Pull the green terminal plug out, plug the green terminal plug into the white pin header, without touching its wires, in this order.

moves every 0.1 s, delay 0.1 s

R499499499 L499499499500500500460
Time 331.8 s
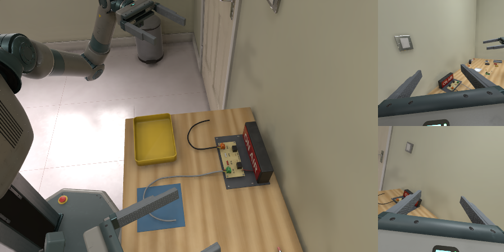C550 R506620297586507550550471418128e428696249 L489620444578507438438499422128e395689489

L502502494501499502460
L507507485501497505460
L514515471503493509460
L521523457504490514460
L525529448505488517474e533472514
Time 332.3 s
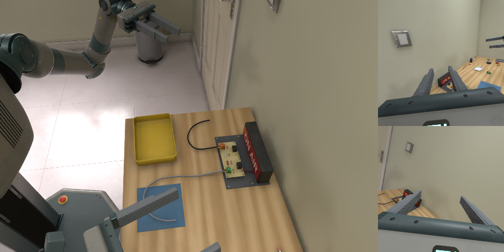C550 R506620297586507550550471418128e428696249 L492623439580513441441497419035e396687490

L526532444506487518500e549468510
L526532444506487519500e564468501
L526531445505487519500
L525531446505486519500
L523532444505486519500
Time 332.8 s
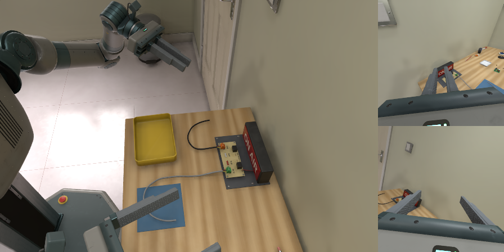C550 R506620297586507550550471418128e428696249 L503636417582537456457490410022e414677493

L522532441506486519500e594484442
L522532439506486519500e588475442
L522533439507486520500e581464445
L521534441507486520500e571456449
L521537443507486520500e563454450
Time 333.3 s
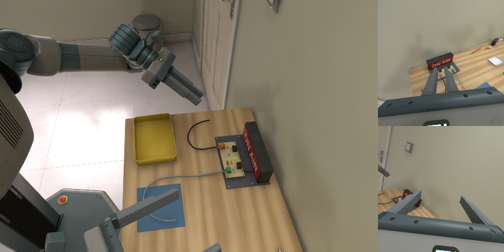C550 R506620297586507550550471418128e428696249 L512649394576560475477488403022e448668474

L521539445507486520500e555454450
L522543447506486520500e548454449
L523547451506486520500e541457451
L523549457505487519500e533461456
L521548468505488517500e525466464
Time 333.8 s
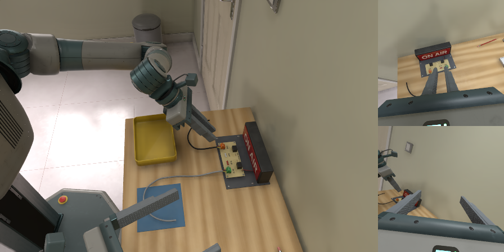C550 R506620297586507550550471418128e428696249 L521666373560580495499494400022e469651454

L518543479503490515500e518470473
L513535489502492512500e512477482
R498499501 L509526495501495509500
hold
hold
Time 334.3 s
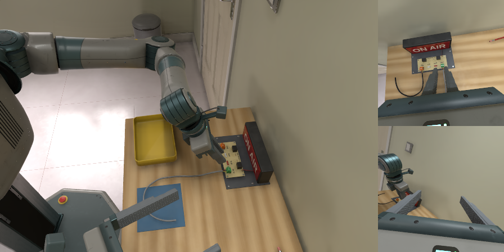C550 R506620297586507550550471418128e428696249 L528681366545589506512500401022e477640443

L500502500
hold
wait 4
L498498501
hold
hold
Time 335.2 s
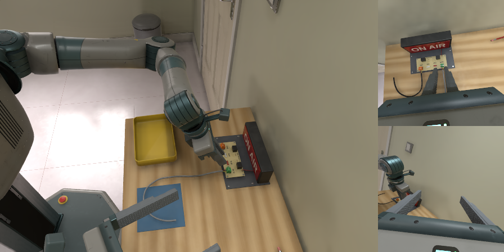C550 R506620296586507550550471418128e428696249 L528682366544590505512500401022e477640442

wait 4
L504508499
L509518497
L514530497
L517534499
L516533501500500499500
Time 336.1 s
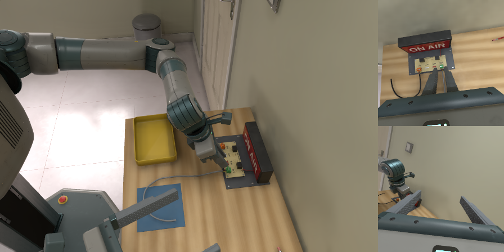C550 R506620297586507550550471418128e428696249 L530686365544590505512500401022e477642442

L514529502
L510522502
L507516501
L504510501
hold
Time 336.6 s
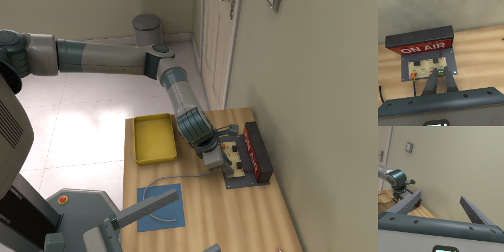C550 R506620297586507550550471418128e428696249 L536697366544590506512500401022e476647441

hold
hold
hold
L499499501500500500479
hold
hold
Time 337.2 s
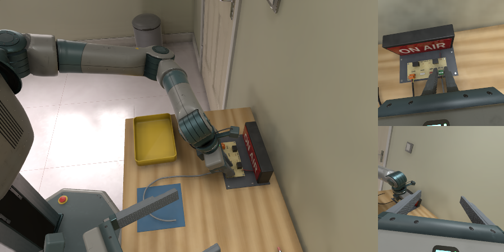C550 R506620297586507550550471418128e428696249 L537699366544589506512500401015e476648441

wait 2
L499495500
L499491500
L499487500
L499483500
L499481500
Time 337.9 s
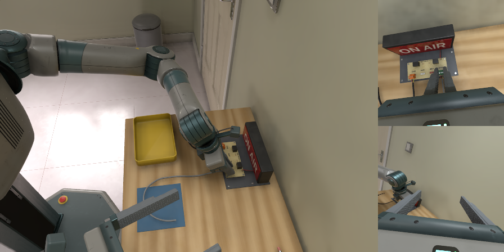C550 R506621297586507550550471418128e428696249 L537698366543590506512500401015e476647441

L499484500
L499494501
hold
hold
hold
